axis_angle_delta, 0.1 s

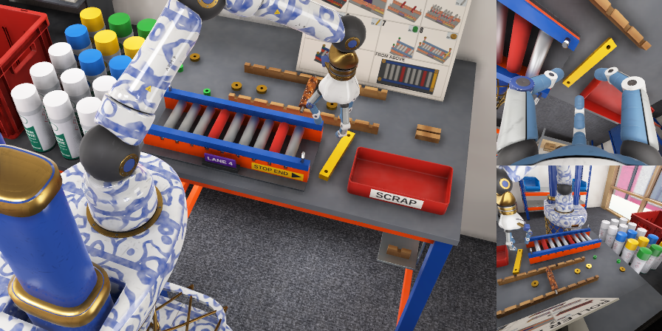R 458 -343 115, -1 1 -100, 12 -99 -1, 54, tips 0 -35 147, 30 18 147, -30 18 147. Base. Camera -529 -518 1077, 61 25 -75, 36 -93 -1

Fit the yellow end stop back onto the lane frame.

position: -0.2 -1.6 -2.5; rotation: 0.00 0.00 -1.00 9.5; gripper: 5.4; index: 0.0 0.0 0.0; middle: 0.0 0.0 0.0
base: 0.0 0.0 0.0
